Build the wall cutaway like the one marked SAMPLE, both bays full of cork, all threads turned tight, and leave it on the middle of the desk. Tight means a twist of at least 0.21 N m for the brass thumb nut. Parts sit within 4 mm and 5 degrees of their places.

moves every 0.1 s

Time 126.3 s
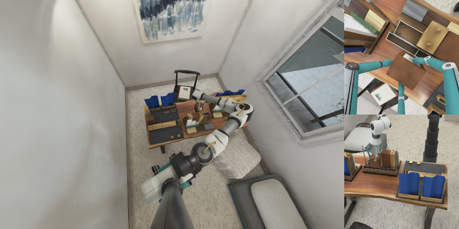C562 R578758408520598504404520481057t500469698i532518699m467518699e610656330

R546507479
R534516466500500499500
R522523457
R513529453t500507499i476493494
R505530458
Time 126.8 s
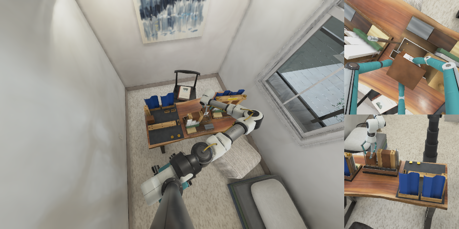C562 R592765395520598504404521481057t500469698i532518699m467519699e618655318

R500528469
R498521481
R498512491
hold
hold
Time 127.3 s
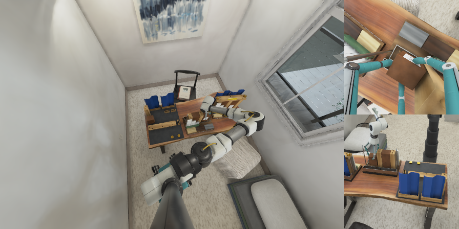C562 R592774387520598504404521481057t500469698i532518699m467518699e619655317

hold
R499504499500500501500i476494494
R498509499500499503500
R498514499t500506499
R497514498m524493494
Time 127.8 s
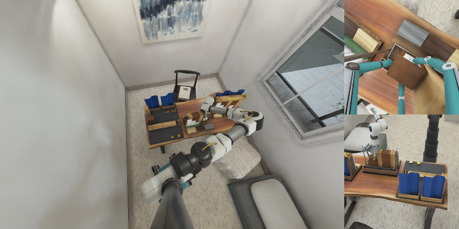C562 R592777387518598504404518480058t500469698i532518699m467519699e619656317

R497513498
R497510498
R499506499
hold
hold
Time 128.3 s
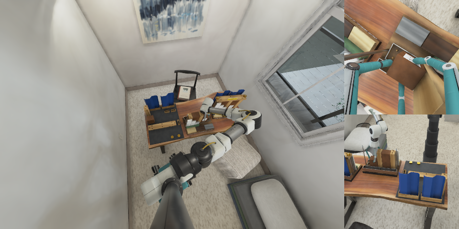C562 R591781387518598504404518480058t500469698i532518699m467519699e618656319

Rm525493494
hold
Rt500505499
R499502498m524494494
R498508497
R498511497t500503500i488497498m513497498
R498508498t500500501i500500501m500499500
Rt500499500i501500500m499500500
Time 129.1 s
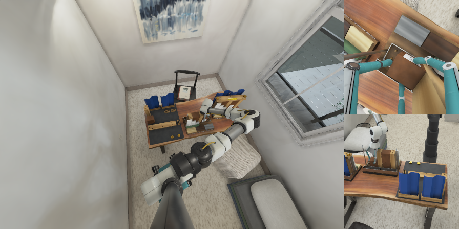C562 R591784387518598504404518480059t500469698i533519699m466519699e617657321

Rt500498500i501501500m499501500
Rt500498499i501502499m499502500
R500499498t500498500i502502500m498502500
Rt500490500i506504500m494504500
Rt500490501i505503500
Rt500492501i502501500m498501500
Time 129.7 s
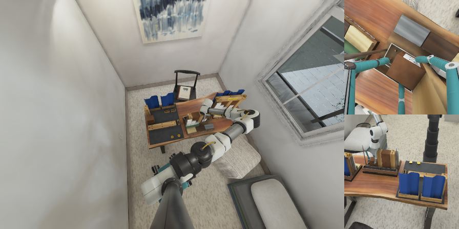C562 R591785387518598504404518480076t500458698i540523699m460523699e617657321

hold
hold
hold
R499488498
R499476499
R499460501
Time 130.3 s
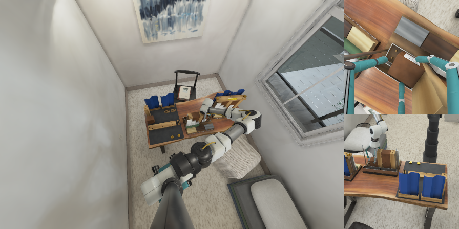C562 R591780387518598504404518480078t500455699i539522699m460523699e618657320

R498449504t500497500i502501500m499501500
R497439509501500500500
R495435512501500500500
R487440515502500501500
R477449514502500501500
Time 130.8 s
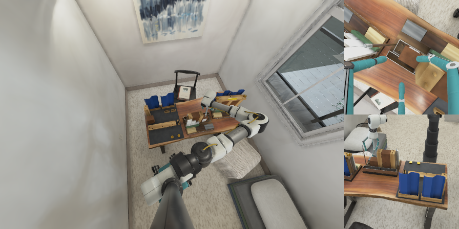C562 R588757392517598506404518480081t500453699i541523699m460523699e621653314

R461463513503500501500
R447473510503500501500
R434484507503500502500
R425492505504500502500
R420499503504500503500
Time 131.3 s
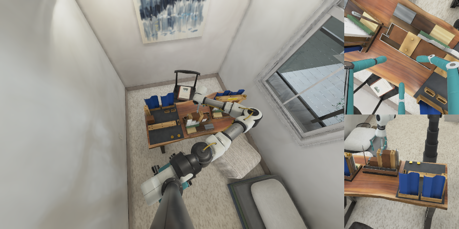C562 R564748397515598511403517481081t500452699i541523699m460523699e616654322

R419504501505500503500
R422509497505500503500e469508537
R425513494505500503500e468506535
R425516490506500503500
R424519489506500504500
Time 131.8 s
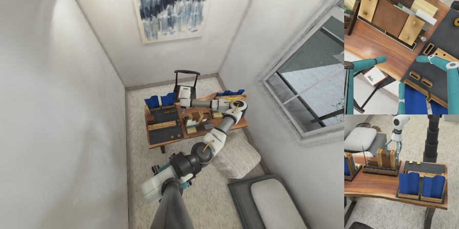C562 R532753396511598518403515482081t500452699i541523699m460523699e603658339

R421520487506499504500
R421521486506499504500
R420520486506499504500
R420520487506500504500e445520529
R420520487506500504500e442521526
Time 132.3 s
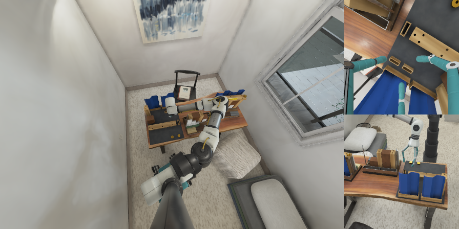C562 R499762392506596526402511483081t500452699i541523699m460523699e582666353

R420519487506500504500e438521523
R420518485506499504500e437523518
R420516484506499504500e435523514
R420514485505500503500e433522510
R423513486505500503500e432520506
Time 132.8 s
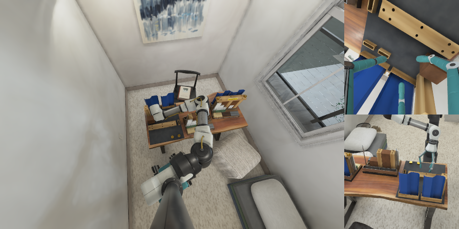C562 R466770388502594533402508483081t500452699i541523699m460523699e555675361

R430513489
R441514491503499502500
R457516495
R472516497
R486512499501500501500
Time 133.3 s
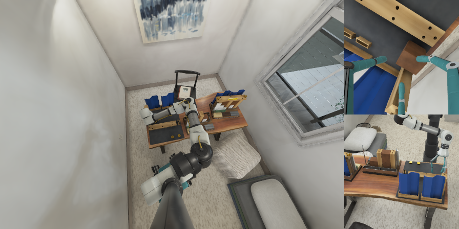C562 R446776386501593536402507483081t500452699i541523699m460523699e534682361

R494506499
hold
hold
hold
R500507499
R499516499500499500500
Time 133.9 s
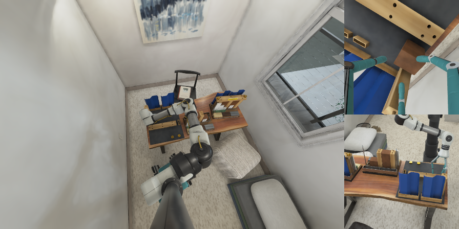C562 R445778386500593537402507483081t500452699i541523699m460523699e532683361

R499525498
R499528499t500503500i497499500m502499500
R499526499t500508500i493496500m507496500
R500523498t500512500i490494500m510494500
R500514499t500503500i496498500m504498500
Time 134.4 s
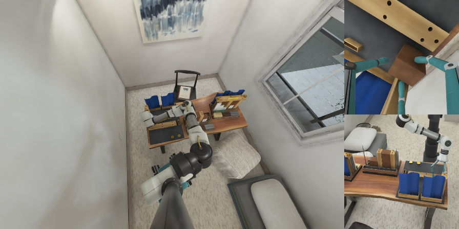C562 R444789386500593536402507482069t500461699i537520699m464520699e530689358

Rt500504499i490496499m509495499
R500502499t500509498i483492497m517491497
Rt500513497i479490495m521489495
Ri480491496
Rm521493495
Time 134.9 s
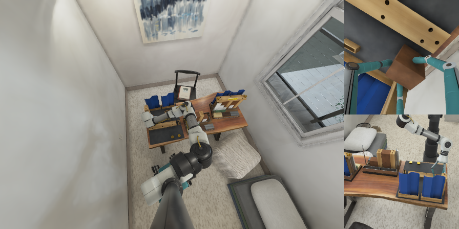C562 R444791386500593536402506482059t500469697i534517699m464515699e530690358

hold
Rm521494496
R502495499
R506487499e509490504
R517478500e521485507
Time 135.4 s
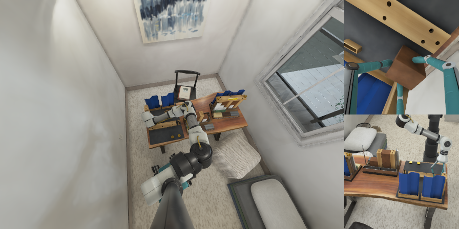C562 R446789386500593536402507482058t500469697i534516699m466515699e531690358

R532473502500500500500i480493496e536481508
R550472505e553479507
R565473511499500500500e567476504
R575475514
R580477517i480494496
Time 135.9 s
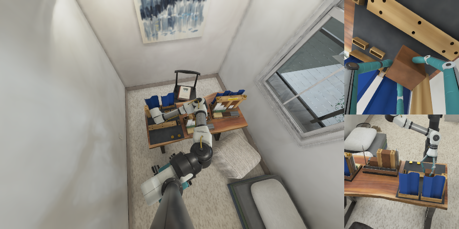C562 R469778390499593536402506482058t500469697i534516699m466515699e553681360

R581479517499499499500
R581480517498499499500
R581480517i479494496e572473476
R581480517498500499500e568472472
R581480517e564473468
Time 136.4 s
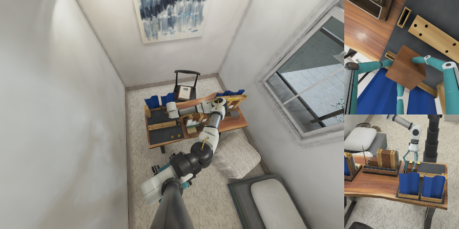C562 R503770397499594534402506481058t500469697i534516699m465515699e583670352

R581480517498499499500e560476464
R581480517e556477461
R581479518498499499500t500505500
R580479517i479495496
R579480515
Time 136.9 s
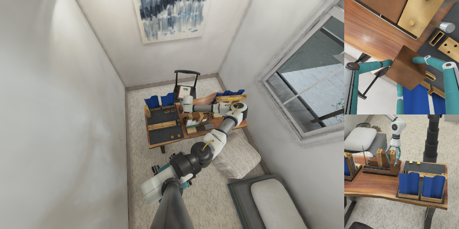C562 R536763405500595531402506480058t500470698i533517699m465515699e605661336

R579481512499500499500t500505499
R580481510499500499500
R581482507498499499500
R581483504
R578486498
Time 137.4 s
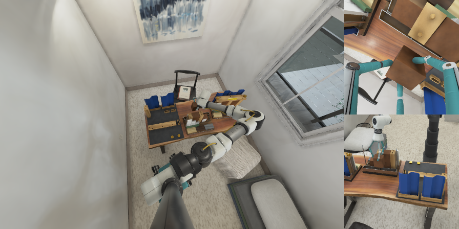C562 R570756408500596529403507478058t500470698i533517699m465515699e619654318

R573491491m521495496e521492462
R560496482499500499500e519494464
R546501472
R530505463
R517510454
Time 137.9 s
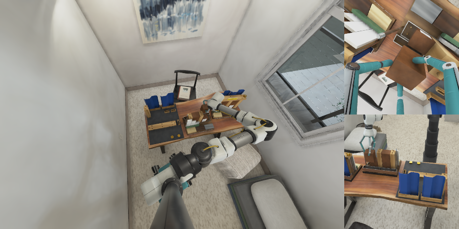C562 R591756399501596528403507478058t500470698i533517699m465515699e626651302

R508513455
R502517464
R500514478499499501500
R499510489
Re501502499
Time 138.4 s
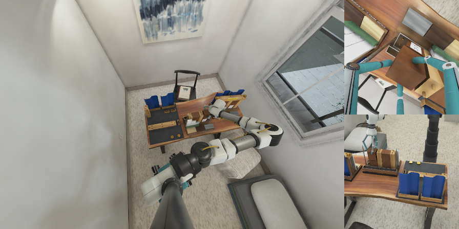C562 R593762388500596528403506478058t500470698i533517699m465515699e629648294

R499500498500500500500
hold
hold
R496499498
R494499498499499500500
R494501498i478495496
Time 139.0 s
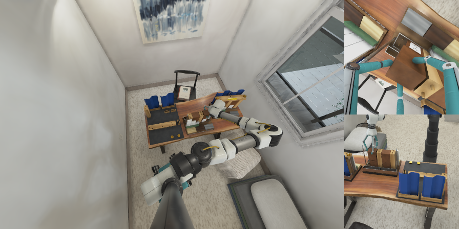C562 R592762387500596527403506478058t500470698i533517699m465515699e629649294

R495503499t500503499i484496497m516496497
Rt500501499i495499499m505499499
Rt500499500i501500500m499500500
Rt500499500m499501500
Rt500498500i501501500m499501500
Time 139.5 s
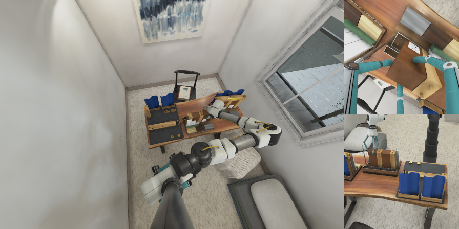C562 R591763387500596527403506477061t500468697i535518699m463516699e628649296

Rt500497500i502501500m499501500
Rt500492501i505504500m496504500
Rt500486501i508506500m493507500
Rt500488501i505505500m495507500
Rt500493501m498504501
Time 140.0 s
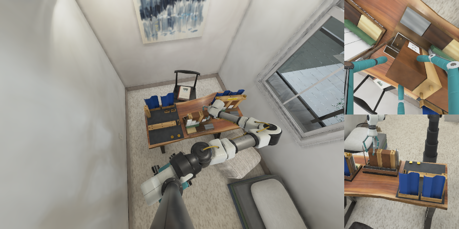C562 R591763387500596527403506477083t500453699i542524699m457523699e628649296

Ri500501501
hold
Rm501500500
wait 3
R499489498
R499478499
R498467499
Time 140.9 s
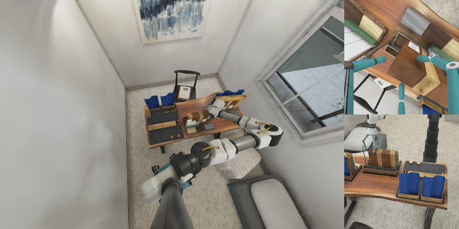C562 R591760387500596527403506477084t500452699i543524700m458524700e629649294

R494463499t500502500i497499500m502499500e503498489
R483466501t500504500i495498500m505498500e501501497
R470470503t500509499i488493498m512494498e497505509
R450477507499500500500t500500501i500499500m501500500e494507524
R436483509t500497500i504502500m496502500
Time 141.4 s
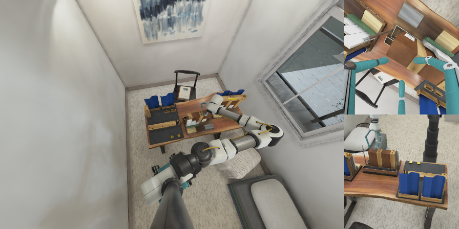C562 R580747389499596527403506477072t500456700i536521699m464521699e628649295

R424488511498501500500m494503501
R420492512498501500500t500499500i502501500
R417495512498501501500
R417498511498500501500
R417499510497501501500
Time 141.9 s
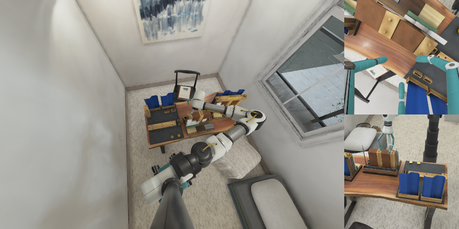C562 R547744394499597524403505478079t500454700i540523699m460523700e619653318

R418501508e456512560
R417501508497501501500e451508558
R417502506e448508553
R418502506497500501500e442508551
R418503506497501501500
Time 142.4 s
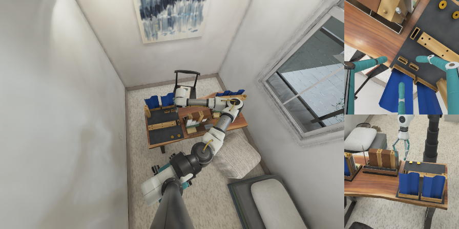C562 R513746398499598519402503479079t500454700i540523699m460523700e598658343

R417503506497501501500
R417503506498501501500
R417503506498501501500
R418503506498501501500e428507528
R417503506498500501500e426505523
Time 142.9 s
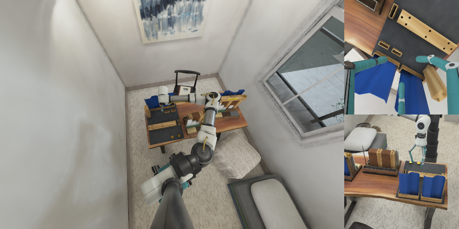C562 R479748401498599515402501480079t500454700i540523699m460523700e569662359

R417503506498500501500
R418504506
R421505505499501501500
R429508505499501501500
R439511504
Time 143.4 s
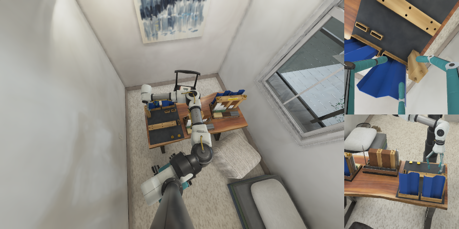C562 R447751404498599512402500481079t500454700i540523699m460523700e537665365

R456514503
R471515501
R485511501
hold
hold
